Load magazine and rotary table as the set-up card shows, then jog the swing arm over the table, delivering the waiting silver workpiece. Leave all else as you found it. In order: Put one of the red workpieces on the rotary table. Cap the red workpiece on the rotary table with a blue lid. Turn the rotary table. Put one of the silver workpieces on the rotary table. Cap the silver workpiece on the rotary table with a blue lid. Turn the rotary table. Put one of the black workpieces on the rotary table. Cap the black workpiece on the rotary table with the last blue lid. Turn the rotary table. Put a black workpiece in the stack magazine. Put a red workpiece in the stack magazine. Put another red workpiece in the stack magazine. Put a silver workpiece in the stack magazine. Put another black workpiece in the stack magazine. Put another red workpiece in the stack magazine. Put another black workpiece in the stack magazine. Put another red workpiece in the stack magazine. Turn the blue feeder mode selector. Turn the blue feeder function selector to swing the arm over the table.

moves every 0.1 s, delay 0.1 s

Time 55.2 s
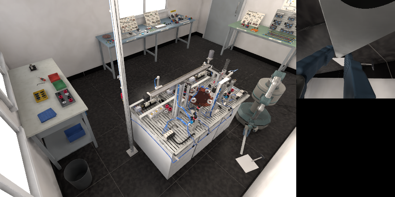C543 R875999609476583449591500458030e895877648

R522486487501504499500
R528483482501504499500
R531482481501504499500
R532481480501504499500
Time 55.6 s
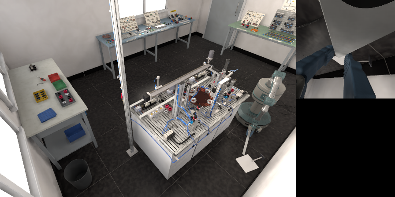C543 R886999602474584452588500452030e905870637

R532481480501504499500
R531483479501504499500
R530485478501504499500
R529487475501504499500
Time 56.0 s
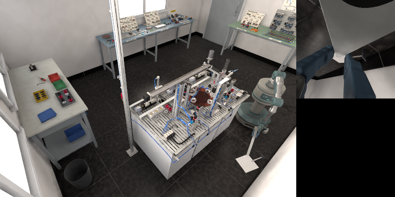C543 R900999593472585456584500446030e919862626

R528490473502504498500
R527491470502503498500
R526493469502503498500
R525494469502503498500
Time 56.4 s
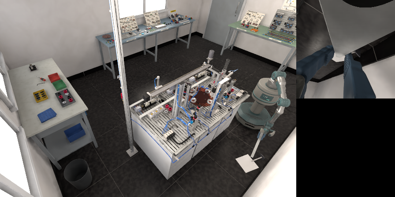C543 R912999580472587460581500441030e932859621

R525493468502503498500
R525493468501504498500
R524493469501504498500
R521496472502503498500
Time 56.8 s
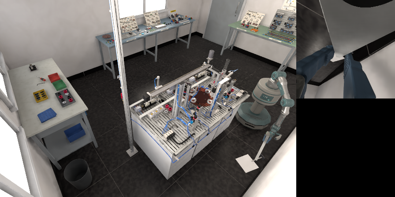C543 R922999567472589465577500436030e943859620

R519498475502502498500
R512503481502501498500
R503508488502501497500
R496512495502500497500
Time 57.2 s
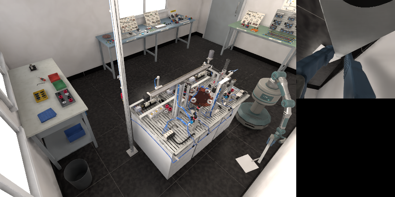C543 R928999558474592470575500434030e946866623

R493510498502500497500
R493506501
R493502503
R492500505
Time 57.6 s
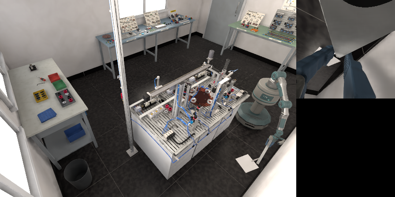C543 R925999558476593472575499434030e943872626

R492499506
R491498506500501500500
R488498506500503500500
R485498506500505500500
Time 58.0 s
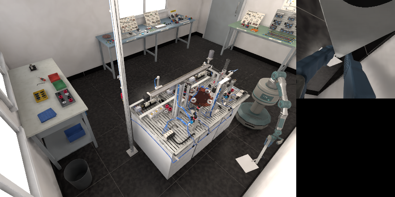C543 R921999560477593473574499433030e940871626

R482498506500507501500
R482498506500508502500
R482498506499507501500
R482498506499506501500
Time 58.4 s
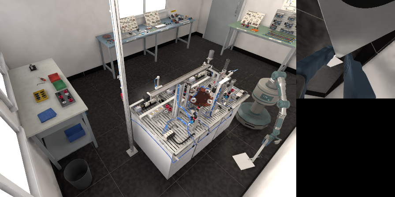C543 R913999563474593475567499426030e936871626

R482498507499505501500
R482498507500505501500
R483497507500505501500
R484498507500504501500
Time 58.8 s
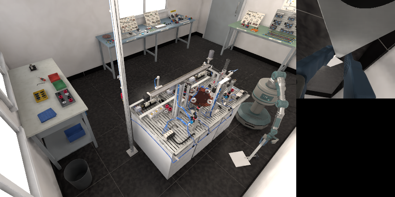C543 R906999565472593477561499421030e932870627

R484498506499504501500
R489498504
hold
R499497501500501501500
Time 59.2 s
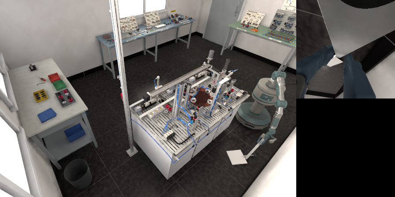C543 R901999567471593478559499419030e929870627

hold
hold
hold
R491498503
R483498506500500502500
